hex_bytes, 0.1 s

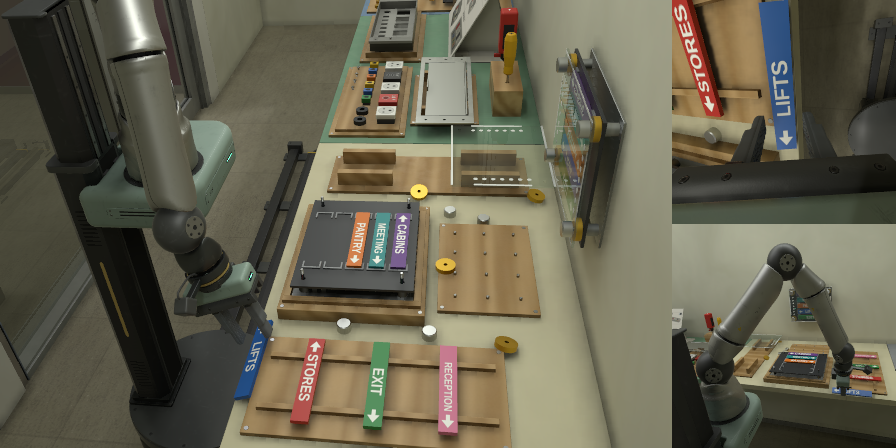R -190 761 762, 35 94 -5, -93 35 13, 41. Base. Camera 786, -4 59 81, 100 7 0

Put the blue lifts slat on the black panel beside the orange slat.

7FD7FB837800800800A0E800800800
